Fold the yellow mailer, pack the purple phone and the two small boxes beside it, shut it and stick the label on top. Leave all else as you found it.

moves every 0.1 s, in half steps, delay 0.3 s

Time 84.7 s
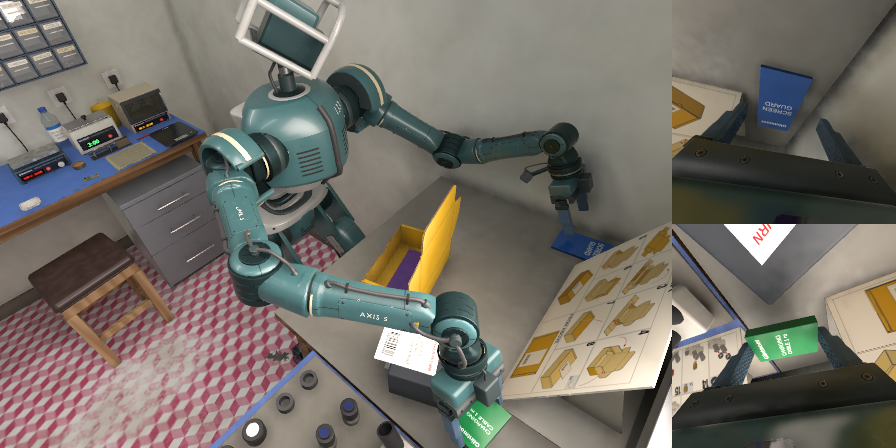C540 R535659313520595475578500562089e452603348 L628665423530591473566500575096e566646490

R433438545502490502500e420474491
R429450555500490500500e417478495
R427462564500490500500
R429478573502490502500
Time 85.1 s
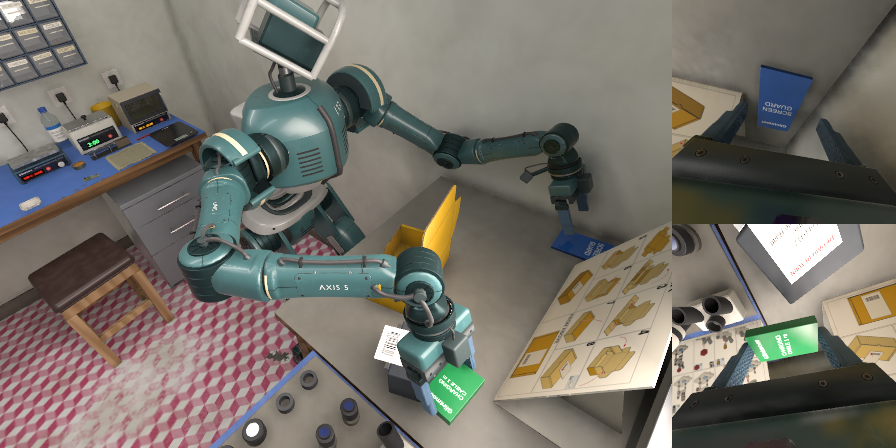C540 R523643321521595477574500567089e437595345 L628665423530591473566500575096e566646490

R434488578502490500500
R441498586502490500500
R450508592502490502500
R465516597502490500500
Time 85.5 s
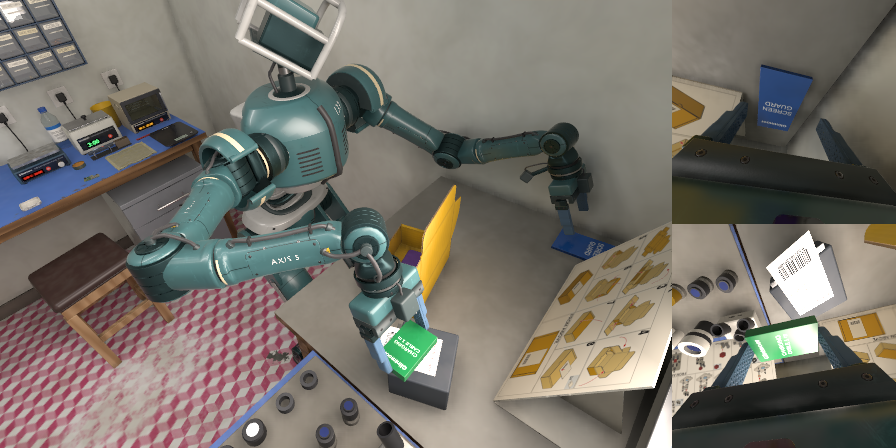C540 R507637336523595478569500573089e420594345 L628665423530591473566500575096e566646490

R475524599502492500500e491498502
R489530600502492500500
R501532600502492500500
R512534599502492502500
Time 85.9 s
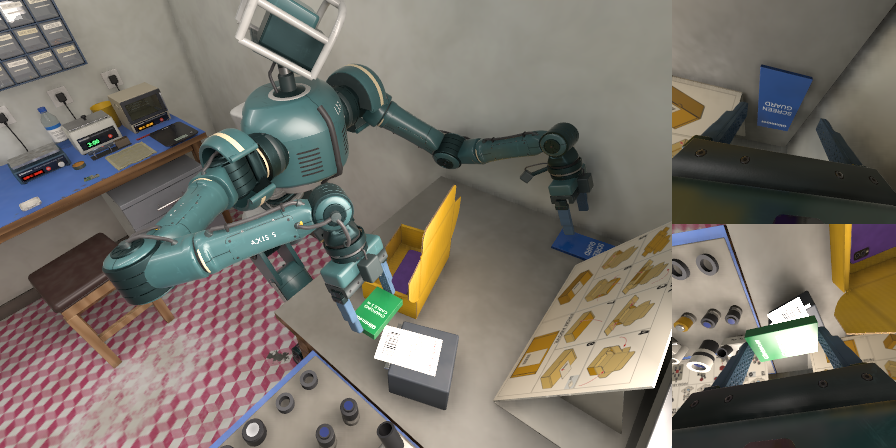C540 R498640356524595480564500577089e413595346 L628665423530591473566500575096e566646490

R522534597500492502500
R533534593500492500500e593496497
R545534589502492498500e607494508
R554530585502494500500e616502514
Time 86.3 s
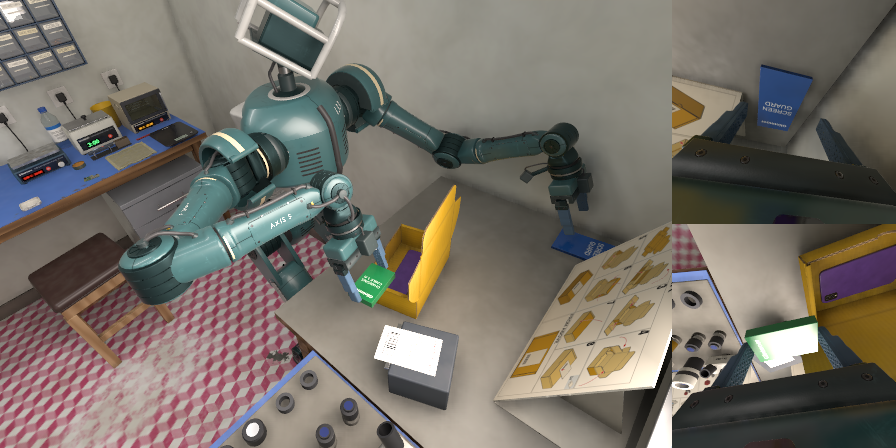C540 R500647378525595481559501581089e425595345 L628665423530591473566500575096e566646490

R559530580500494500500e619508525
R566532573500494500500e612510532
R566532565500494500500
R543520540
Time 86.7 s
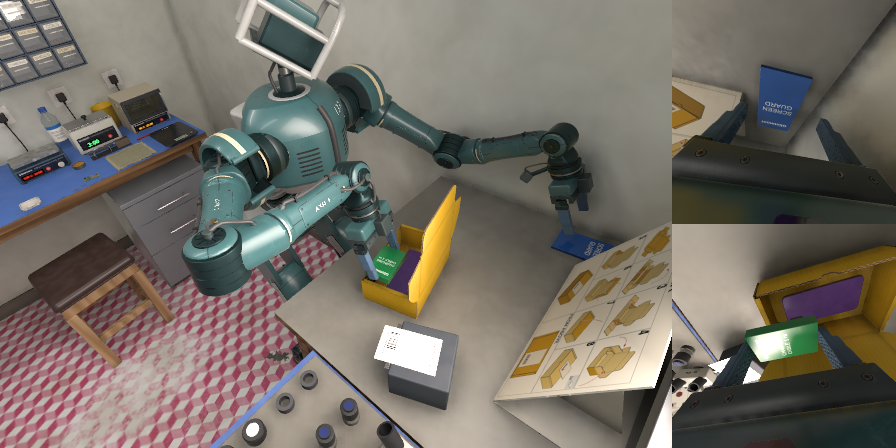C540 R511654396526595483555501584089e450595348 L628665423530591473566500575096e566646490

hold
hold
hold
R509526498 L506528489
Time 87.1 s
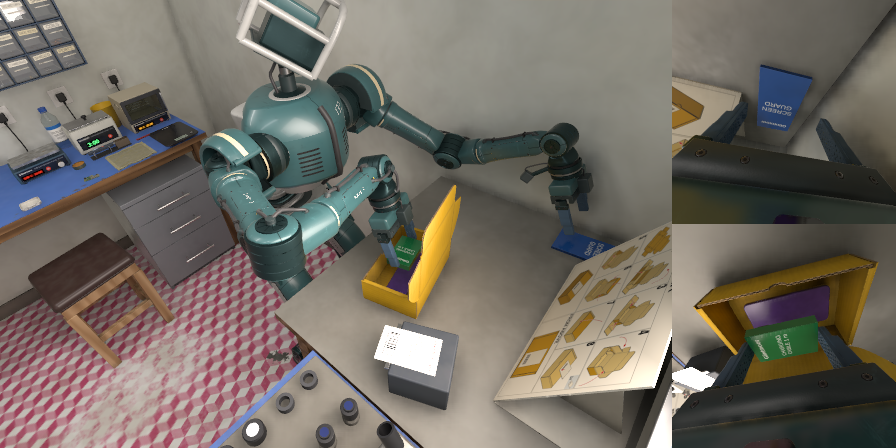C540 R521659405526595483553501585089e464597353 L628665424530591473566500575096e566646490

R517554497 L513554476
R513568497 L516560475
R504564499 L514550481
R500552500 L513540486
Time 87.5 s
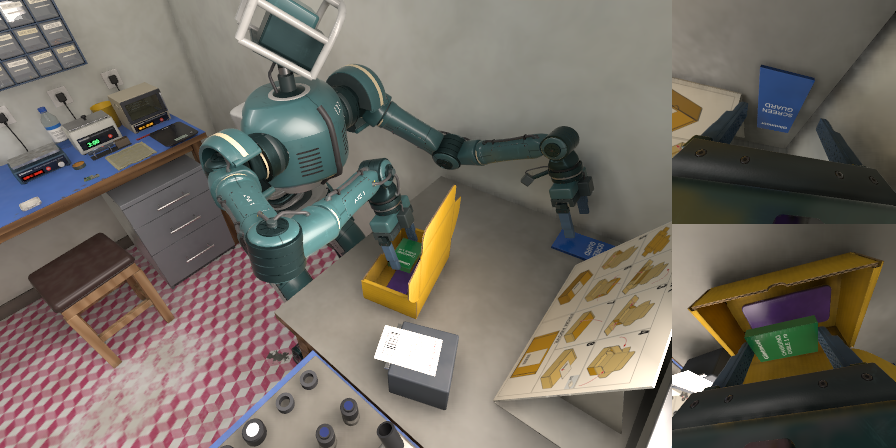C540 R522664405526595483553500585089e465601353 L630671421530592473566500575096e565647488

R500538500 L510534490
R500520500 L505518495
hold
hold
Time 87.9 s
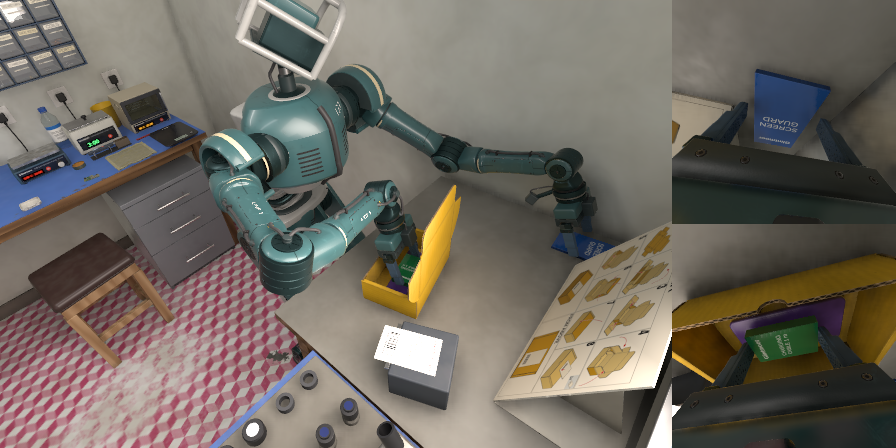C540 R523676405526595483553501585089e466608354 L632680418530592473567500575096e564646485

R498500500500500500509 L502502500500500500497
hold
R500500500 L500500500500500498497
hold
L500500500500500500497
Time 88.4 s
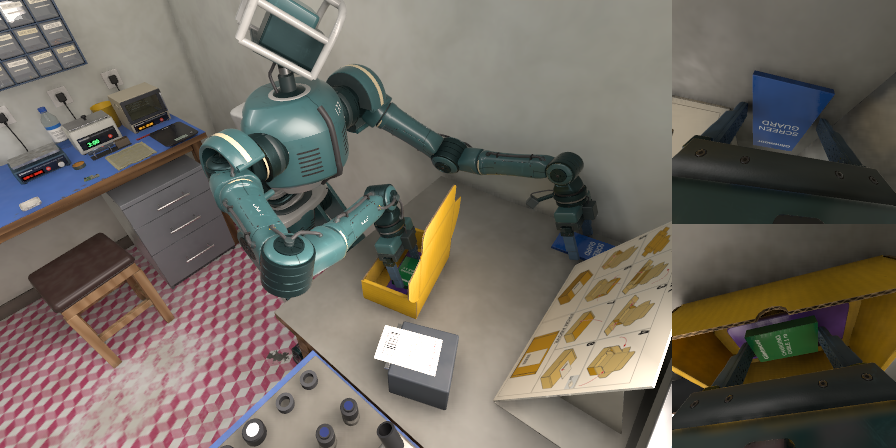C540 R523677405526595483553500585095e466608354 L633681417530591473567500575093e564646485

hold
L500500500500500500497
hold
L500500500500500500497
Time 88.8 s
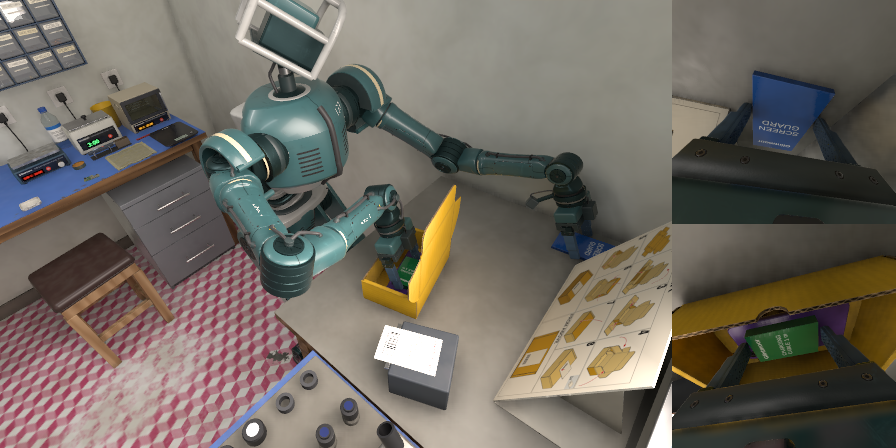C540 R523677405526595483553500585098e466608354 L633681417530591473567500575087e564647485

hold
L500500500500500500497
hold
hold
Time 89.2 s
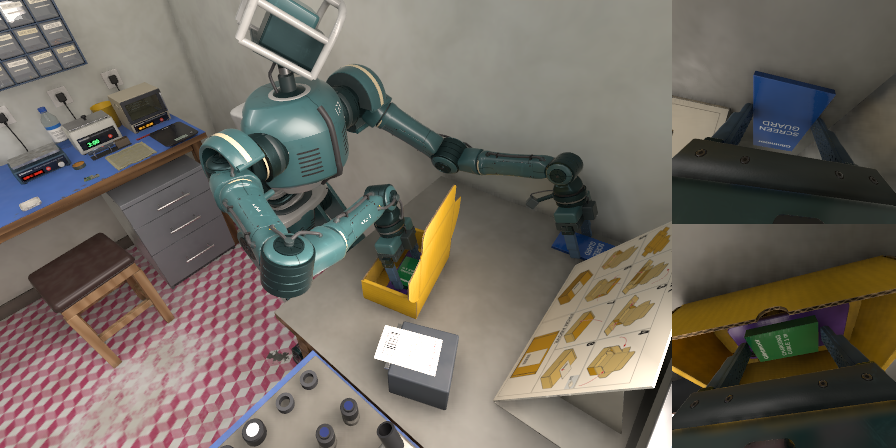C540 R523677405526595483553500585098e466608354 L633681417530591473567500575081e564647485

hold
R500494500
R500464500e498474498
R500430500e495452497
R497416503
R491418506
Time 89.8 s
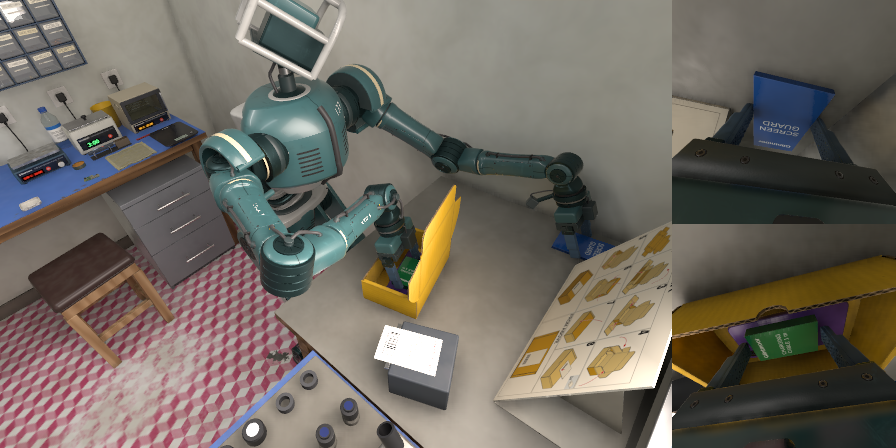C540 R523674405526595483553500585098e466606354 L633681417530591473567500575080e564647485

R493428503
R498442502
R502468500
R502490500 L500496502
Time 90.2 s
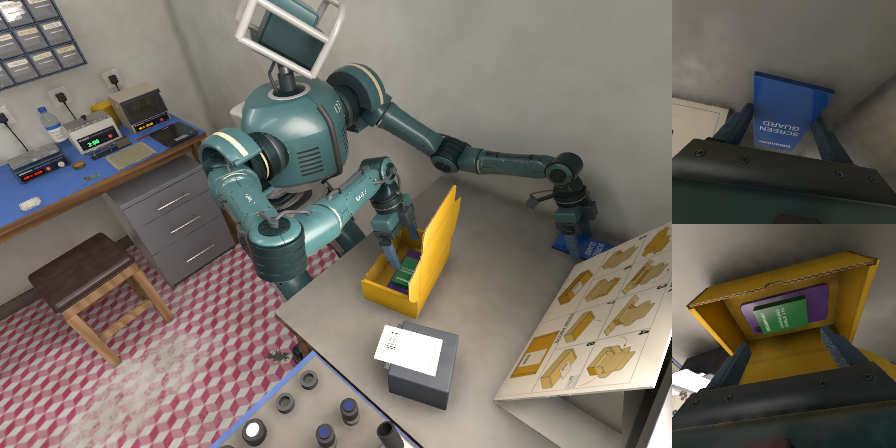C540 R522656406526595483553500585098e464596353 L633681417530591473567500575080e564646485

L499482504
L497464505
L490454510
L480452518
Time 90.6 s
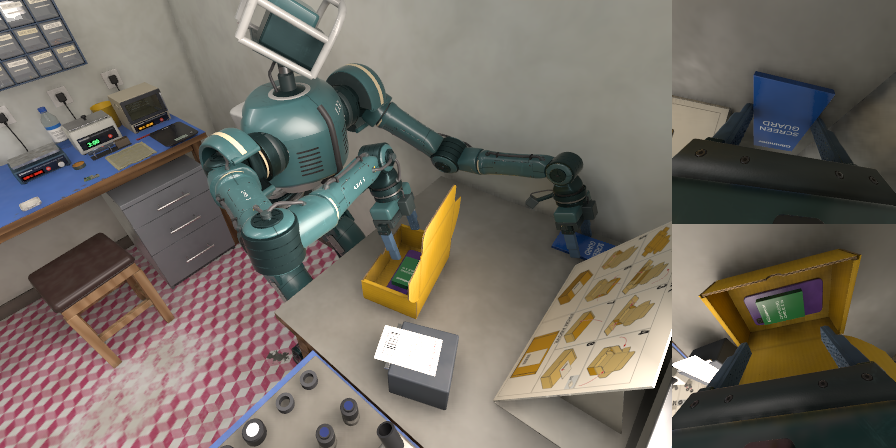C540 R522652406526595483553500585098e464594354 L632679418530591473567500575080e564646485

L474454525
L472456525
L480474516
hold
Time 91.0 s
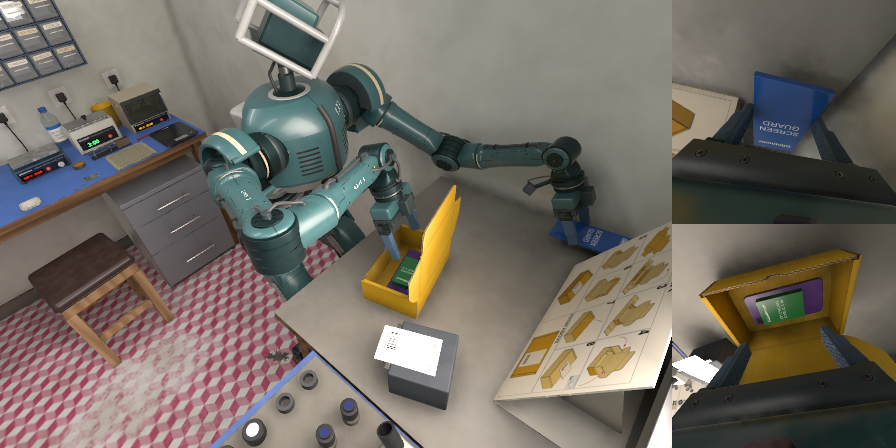C540 R522652406526595483553500585098e464594354 L629669422531591473567500575080e565647489

hold
hold
B498500500
B490499501
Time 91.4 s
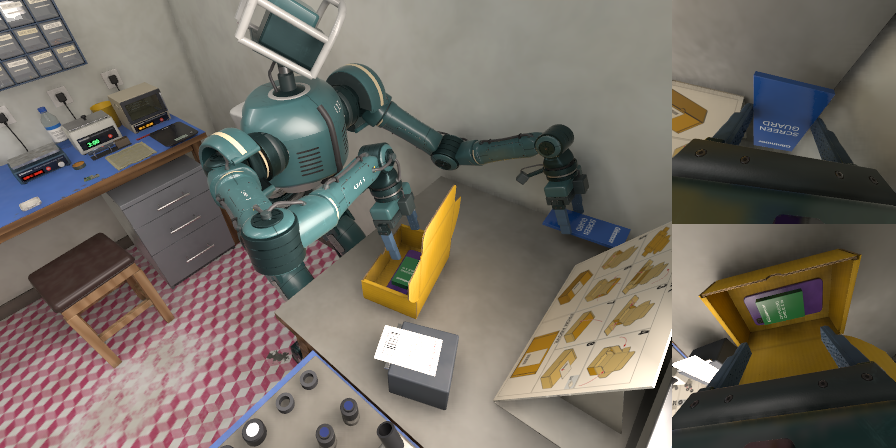C540 R522652406526595483553500585098e464594354 L626666424531591473567500575080e565648491

B476497502
B461494503
B452493503
B452494503
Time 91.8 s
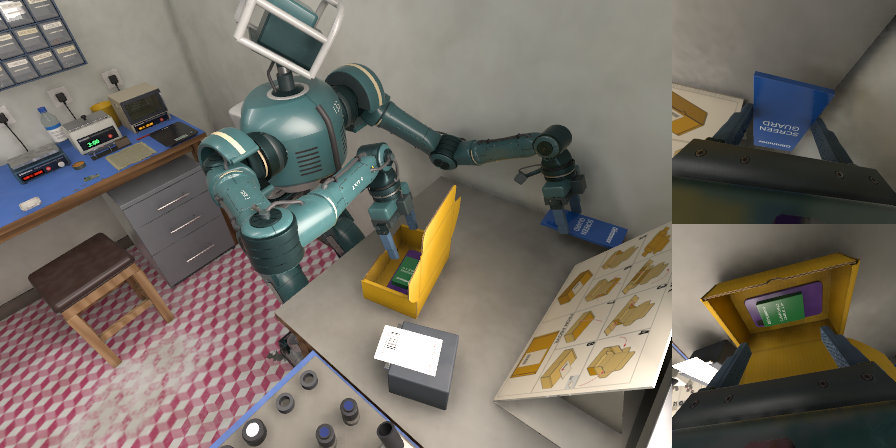C540 R519652408526595484553500585098e460594356 L623666427530591473566500575080e561648493

B459495503
B473496502
B488498501
B498497502
